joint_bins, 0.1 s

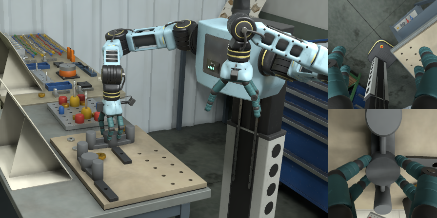R joints 67 61 -82 114 -105 84 157, 423 -238 64, 0 0 -100, 24 97 0, 35, tips 20 -24 130, 19 27 131, -19 28 131, -19 -26 131. L joints 116 66 -91 102 106 -110 164, 434 317 334, 0 0 -100, 57 -82 0, 112, tips 19 66 131, 19 -66 131, -19 -66 131, -19 66 131. Torso joints 754. Base. Camera 1522 1199 831, -64 -68 -35, -74 67 5

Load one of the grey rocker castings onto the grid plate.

133 133 132 132 135 134 119 47 128 128 128 128 128 128 128 128 128 128 128 128 128 129 128 129 128 128 128 255 128 128 128 128 128 128 128 128 128 128 128 128 128 128 128 128
